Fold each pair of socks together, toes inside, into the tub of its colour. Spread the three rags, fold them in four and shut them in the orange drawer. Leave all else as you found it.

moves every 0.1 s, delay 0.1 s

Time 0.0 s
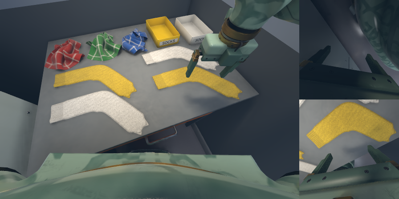C564 R552572309500600500600500501110e619531286 L436730185496599486593498462110e436603190 E501564

hold
E508499
E529495
E559489
E592483
E621477
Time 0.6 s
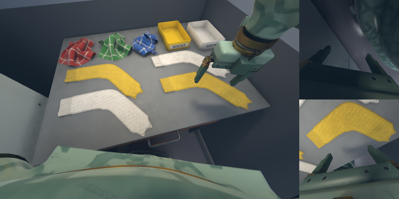C562 R562573301500600500599500487110e625531268 L430730195494599486586498449110e431603199 E509562

E642474
E654472
E654472
E642474
E621477
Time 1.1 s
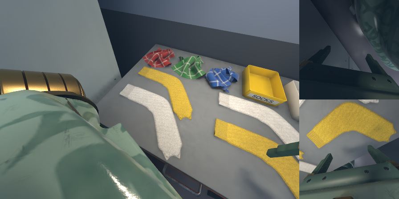C554 R592575242500600499563500422110e616534175 L423733255486599494528498404110e426606258 E552554

E591483
E556489
hold
hold
hold
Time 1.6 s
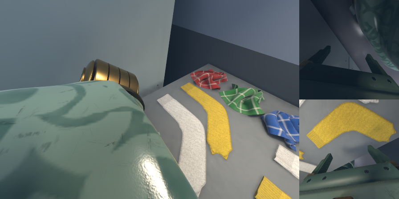C550 R588576207500600500529500404110e585535136 L437734284485599500489498401110e442607285 E575550

hold
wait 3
E491500
E474500
E450500
E424500
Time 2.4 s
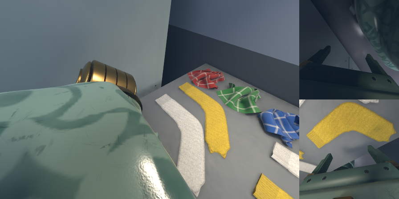C550 R590576211500600500533500406110e590535140 L435734280485599499494498400110e439607282 E572550

E398500
E375500
E355500
E339500
E328500
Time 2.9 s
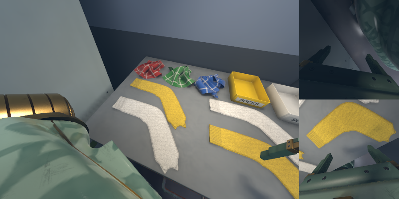C550 R587576263500600499581500441110e627535204 L420734233488599491552498414110e423607236 E537550

E321500
E318500
E320500
E328500
E339500
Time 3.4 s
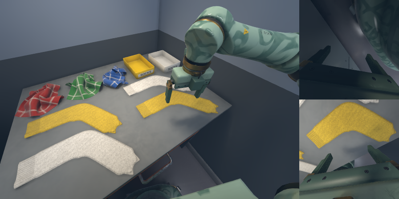C550 R527576317500600500595500531110e599535315 L455734164501599485600498492110e454607168 E483550

E354500
E374500
E397500
E423500
E451500
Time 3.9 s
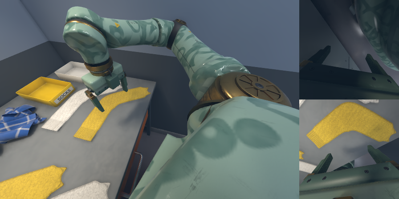C550 R466576311501600500551500586110e521535357 L512734148510599489581498559110e508607150 E442550

hold
hold
hold
hold
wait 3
R501497500 L500498500
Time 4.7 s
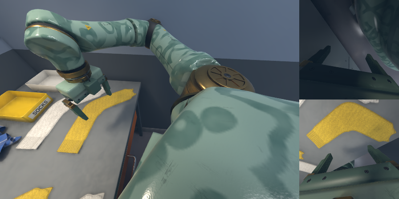C550 R457576306501600500540500592110e506535358 L522734150512599491572498569110e518607152 E435550

R501492500e503487499 L499494501e501494499
R501485499e506476497 L498487501e502487499
R501478499500500501500e508470495 L498481500500500501500e504481498
R501473499e508467495 L499476500e509476494
R501474500e507469495 L500474500e511476492
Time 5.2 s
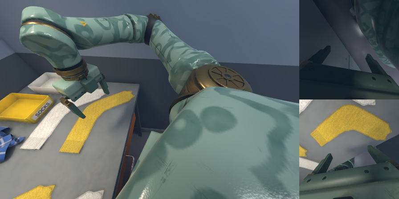C550 R454575307500600500540500592110e504533358 L518734151511599491572499569110e516609152 E435550

R500476500e506472495 L500476500e509477494
R500479500e505474495 L500479500e505480497
R500478500e505473495 L500478501e506479496
R500479499e505475495 L501479500e505480497
R501479499e505475495 L501480499e504480498
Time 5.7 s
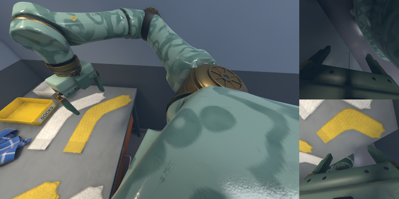C550 R449574309500600500540500592110e503529358 L513733154511599491572499569110e516608151 E435550

R500480500e505476495 L500480500e504481498
R500480501e504476495 L501480500e504481497
R500480500e504477495 L501480500e504481497
R500480500e504476495 L500479500e504480498
R500481500e504475495 L501479499e504480498
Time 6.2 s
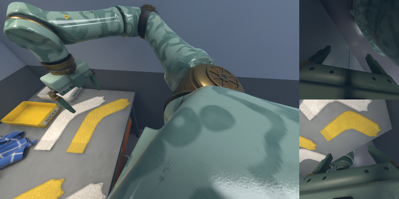C550 R444575311500600500540500591110e500527357 L509733156511599491572499569110e514609152 E435550

R500482500e503476495 L502480499e502481499
R499485500e503478495 L502484499500500499500e497484502
R500492500e501485497 L501491499e497490503
R500498501500500499500
hold
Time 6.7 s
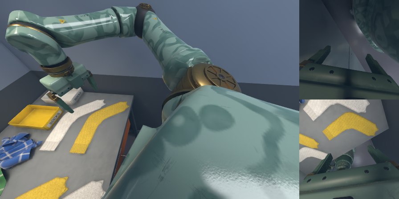C550 R440578313500600500540500591110e498526357 L506736157512599491572498569110e510610154 E435550

hold
R500498499
hold
E506501
E526504
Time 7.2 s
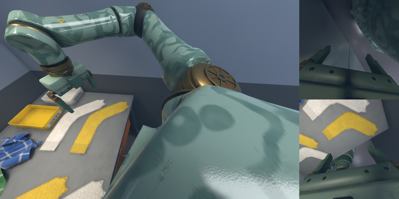C550 R440578313501600500540500591110e498525357 L506735157512599491572498569110e510610154 E435550

E556509
E589514
E619519
E638521
E647523
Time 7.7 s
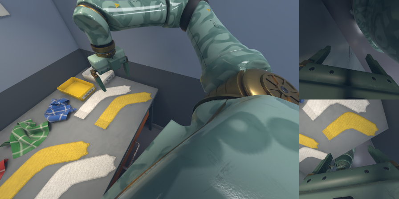C553 R475577332501600500572500570110e545524350 L477734163507599487593498537110e480608158 E457553

E643522
E627519
E598515
E562510
hold
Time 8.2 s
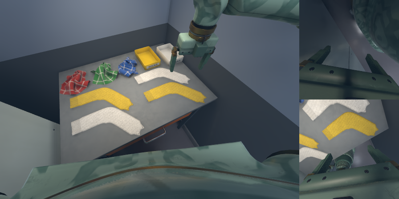C559 R544575330501600499600500509110e610522300 L439732197498599485595498470110e439607191 E496559

hold
hold
hold
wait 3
R499500499
R496500498500499502500
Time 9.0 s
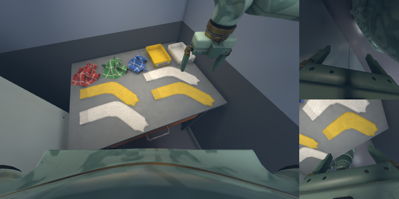C560 R551575327500600499600500502110e615522292 L437732202496599486593498463110e436607196 E500560

R492501496499498503500
R487502494497498505500e498500502
R482502493496498507500e497497502
R477502491496497509500e497501503
R472501487495496511500e496502504
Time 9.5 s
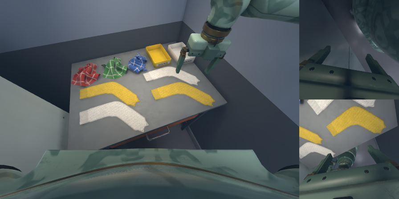C560 R544576324492600495600508505110e614522293 L437732202496599486593498463110e436607196 E500560

R467501484493497513500e495503505
R463498482492498515500e495504505
R459496480491498518500e493504506
R455492477489499520500e493504506
R452488475487501521500e493503506
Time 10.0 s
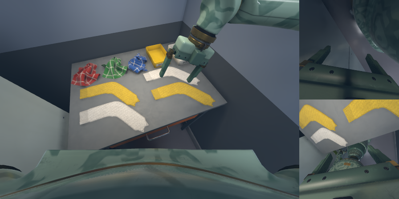C560 R526575315467592480594535507110e611524296 L437732202497599486593498463110e436606196 E500560

R449483475485503522500e492506507
R449479476484506523500e491506507
R448473478482508524500e491506507
R449469482479511523500e489507508
R451466488477514522500e489509508
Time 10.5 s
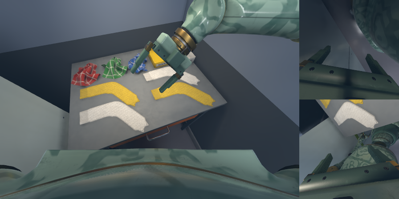C560 R499565302433564462573567484110e605526300 L437732202496599486593498463110e436607196 E500560

R453465495475517521500e489511508
R456465503473520519500e488511508
R460469511471523515500e489509507
R465476519469525512500e487509507
R470486525468526508500e487511507
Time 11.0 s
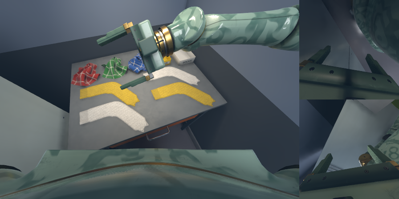C560 R476548303407521471536563431110e599530304 L437732202496599486593498463110e436607196 E500560

R475498531467527504500e487512507
R479508536465529500500
R485520540461531496500
R491527544455534495500
R498533544451536495500e484514506
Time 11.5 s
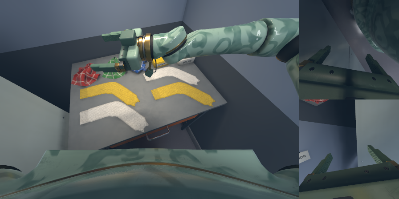C560 R464551321402515512489506401110e591535308 L437732202496599486593498463110e436607196 E500560

R505537541449537496500e484515505
R511541533450537496500e484514504
R516543524452538495500e484513504
R519545513455537494500e483513504
R521544503458536493500e484513503
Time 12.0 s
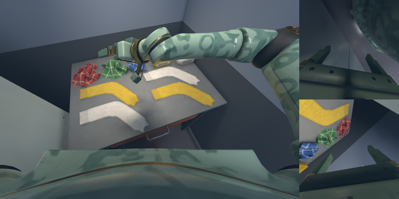C560 R468572338425551542434439457110e583541310 L437732202497599486593498463110e436606196 E500560

R523540494462534492500e484511502
R523536487466532491500e485510501
R523532482470529490500e485510501
R522525480474526489500e486510501
R521520479477523488500e486510500
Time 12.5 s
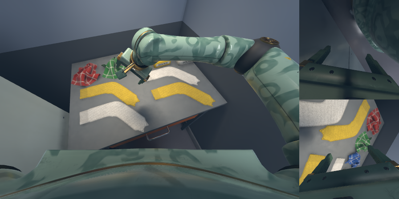C560 R480591333460586532423449539110e575548311 L437732202497599486593498463110e436606196 E500560

R518515478480520488500e487508500
R517512479483518489500e488507500
R515508481486515489500e490507500
R513506483488512490500e490506499
R511504485490510491500e491505499
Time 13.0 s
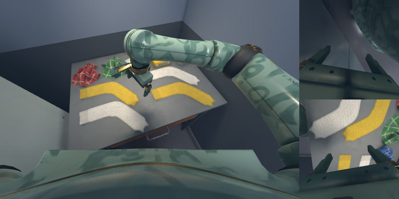C560 R489598322486598511435482574110e569552311 L437732202496599486593498463110e436606196 E500560

R509502488493508493500e493505499
R508501490494507494500e494504500
R505500492496505495500e495503500
R504500495497503496500e496502500
R502500497e498501499
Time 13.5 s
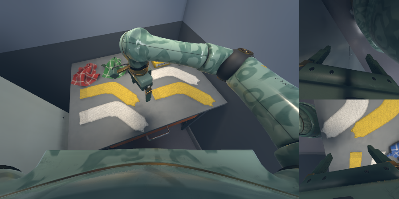C560 R493599317499600501444498583110e566555310 L437732202497599486593498463110e436606196 E500560

R501500499499501499500e499500500
Re499500500
hold
hold
hold
B501496505
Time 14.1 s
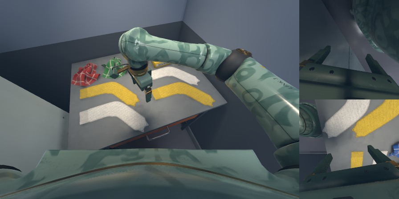C560 R494599317500600500445500583110e565555310 L437732202496599486593498463110e436607196 E500560

B502488518
B505476536
B507465551
B509458562
R502499500 B510455566
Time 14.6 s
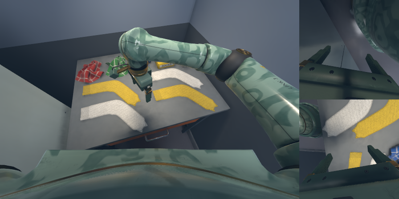C560 R494599317500600500445500583110e566555310 L437732202497599486593498463110e436607196 E500560

B511455567
B510460559
B507468547
B504479531
B502491514
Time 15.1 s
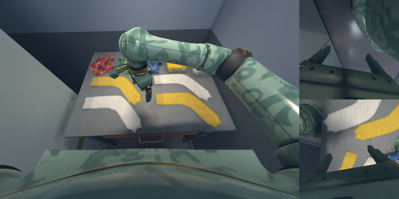C560 R493599316500600500445500583110e565555310 L436732201496599486593498463110e435607196 E500560

R498500499
hold
hold
hold
hold
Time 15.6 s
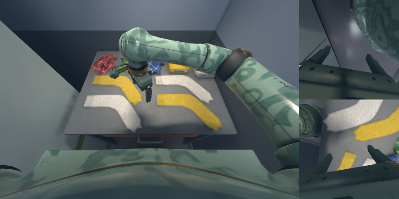C560 R494599316500600500445500583110e565555310 L437732202496599486593498463110e436607196 E500560

hold
hold
R500495499e501487501 L500496500e500497499
R500488499e502471501 L500490501e500490498
R500481500e502460499 L500483501e499483497
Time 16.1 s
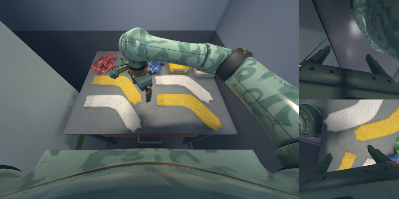C560 R493599316500600500445500583110e565554310 L437732202496599486593498463110e436606196 E500560

R500476499e502458497 L500477500e499478493
R500472499e501459496 L500473500e498476489
R500476500e500467496 L500477500e499478494
R500479500e500470495 L500479500501500500500e499480496
R500480500e500472495 L500479500e500480497
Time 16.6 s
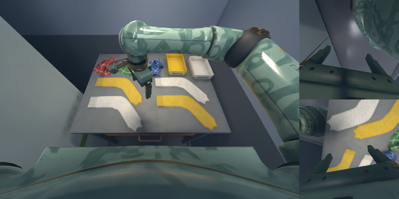C560 R493596320500600500445500583110e566543313 L437731206497599486593498463110e435606196 E500560

R500479500e500473495 L500479499500500500500e500480497
R500480499e500474496 L500480499e500481499
R501479500e500473496 L500479499e500480498
R500479500e500474496 L500479500e500480498
R500480500e499475496 L500479500e500480498
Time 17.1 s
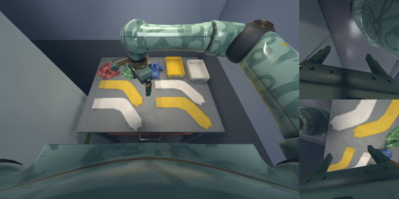C560 R493597323500600500445500583110e566540314 L437731209497599486593498463110e435606198 E500560

R500481500e499475496 L500480499e500480499
R500483500e499477496 L500483499e501482503
R500489500e499483497 L500489499e501488506
Re499491499 L500495500499500500500
L500499500
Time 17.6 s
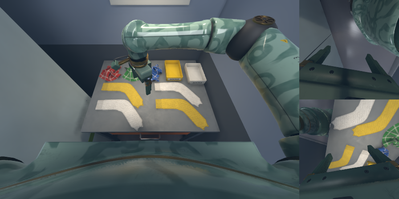C560 R493599326500600500445500583110e565539314 L437733212497599486593498463110e435608201 E500560

hold
L500499499
hold
hold
L499499503501499500500
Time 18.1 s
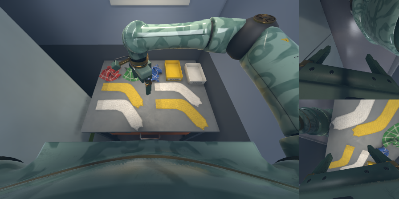C560 R493599326500600500445500583110e565538314 L437732211497599485593498463110e435608201 E500560

L498496509502498500500
L495493517502496501500
L493489525503494501500
L491485532505492501500
L489480537506491501500e491494493
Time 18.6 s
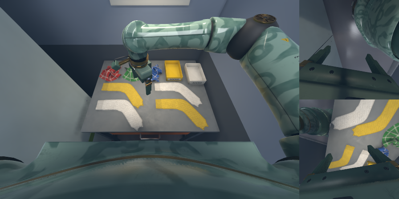C560 R493599326500600500445500583110e565538314 L435729218497599488595500469110e434607199 E500560

L487474542506491501500e489493492
L485466547507490501500e488492491
L485459549508490501500e488491489
L485453549509491500500e488490489
L486448547509492500500e488490490
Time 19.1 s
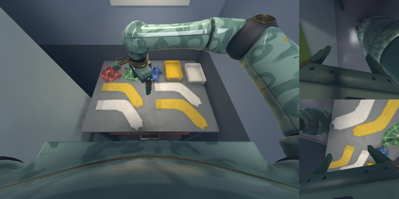C560 R493599326500600500445500583110e565538314 L428714241496600500599504486110e429603194 E500560

L488443544509493500500e488489490
L490440541509495500500e488489490
L492439535509496500500e489490491
L495440529508497500500e489490492
L497443524508499500500e490490493
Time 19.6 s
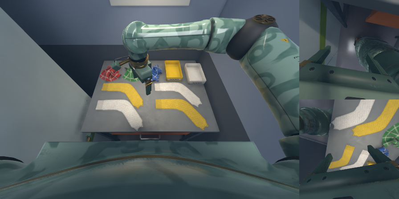C560 R493599326500600500445500583110e565538314 L422684263495599515600505498110e422597189 E500560

L499448519507500501500e492491494
L501455514506500501500e493493495
L502463509505500500500
L502473506503501500500
L501483504502501500500
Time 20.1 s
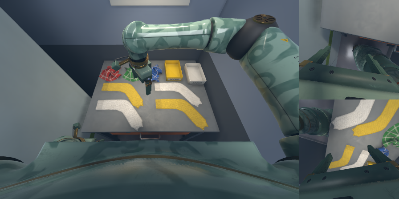C560 R493599326500600500445500583110e565538314 L421658272494596527600506499110e418593185 E500560

L500493502
hold
hold
hold
L501501503
L501502509500499500500
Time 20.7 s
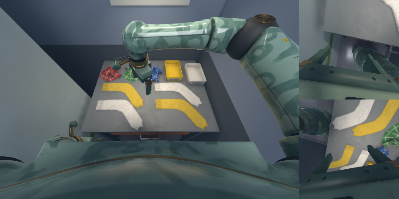C560 R493599326500600500445500583110e565538314 L421653273495596528600506499110e418592185 E500560

L501503516499498499500
L501504525499498498500
L501504534499498498500
L502502541499498498500
L503498547499498498500
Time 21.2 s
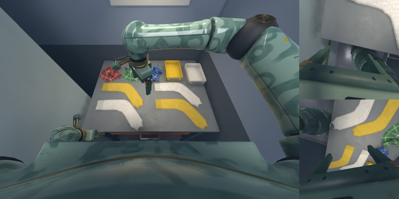C560 R493599326500600500445500583110e565538314 L422655283496596527600504501110e418600196 E500560

L503493551499498498500
L504488554499499498500
L504484554500500498500
L503479552500501498500
L502476548
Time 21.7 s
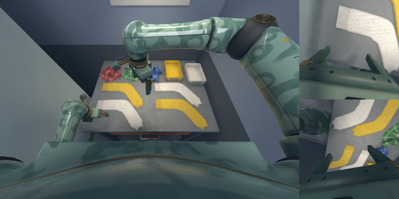C560 R493599326500600500445500583110e565538314 L423651310499597525600500504110e419611225 E500560

L502476541501501500500
L502478534
L502483524501501500500
L500488515
L500494506
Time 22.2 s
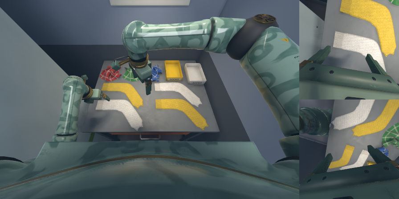C560 R493599326500600500445500583110e565538314 L424640330500597526600500502110e420611248 E500560

hold
hold
hold
R497519492500500500487 L497508501498501501487
R494537484500500500475 L495516501495501501475
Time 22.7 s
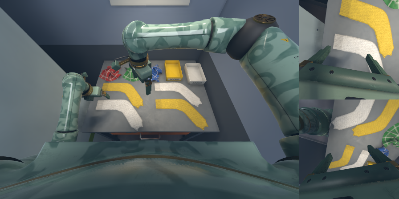C560 R493599326500600500445500584110e565538314 L424639332500597526600500502110e420611250 E500560

R493546479 L494520502493500500500
R492545480500499500488 L494519501493500500488
R493545480 L494519501494500500500
R493545480500500500487 L494519501494500500487
R492545480 L494518502494500500500
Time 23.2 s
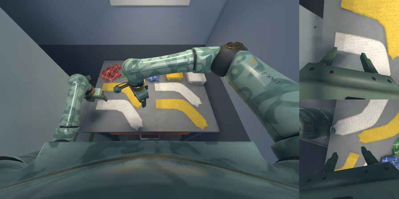C560 R490624316500600500444501583061e561552313 L421649333500599514600500501061e419610254 E500560

R493542481 L494517502494500500500
R496526487 L497511500
R499509495 L499503499
hold
hold
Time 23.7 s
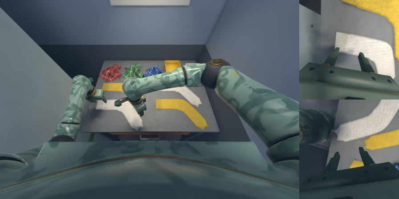C560 R487638310500600500445501583060e557563310 L419655334500600507600500501060e419609257 E500560

L500500500
hold
R497510495500499500495 L497503501499500500495
R492530487 L492508503498500500500
R489542482500499500496 L489513503497500500494
R489542482501499500500 L488513503497500500500
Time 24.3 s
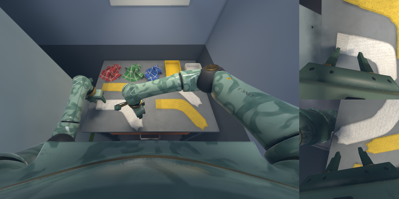C560 R485646306500600499444501583051e555567308 L416658335500600505600500501050e418608259 E500560

R491537485501499501495 L491512502497500500496
R494530489500498501500 L494510501497500500500
R498523494 L497510500
R499519497 L499509500
R500515499 L500508500
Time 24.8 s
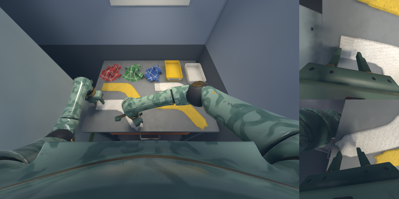C560 R482663301500600499442500581046e549579301 L413664335500600500600500501046e417606262 E500560

R501510499 L500507500
R500505500 L500505500500500501500
R500502500
L501500500
hold
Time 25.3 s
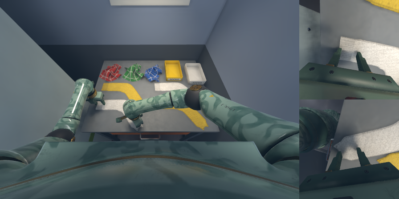C560 R482667301500600500442500581046e548582298 L413667335499600500600501501046e418606263 E500560

hold
R500502500 L500502500
R500505500 L500505499
R499506500 L501506499
R499506501 L501506499
R500505501 L501505500
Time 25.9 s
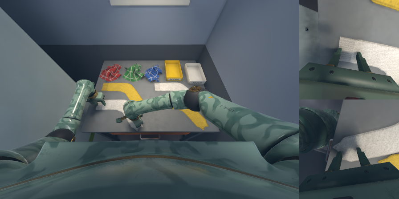C560 R481669301500600500442500581046e547583298 L413669335499600500600501501046e418606263 E500560

R500505500 L500504500
R500503500 L500503500
hold
hold
hold
hold
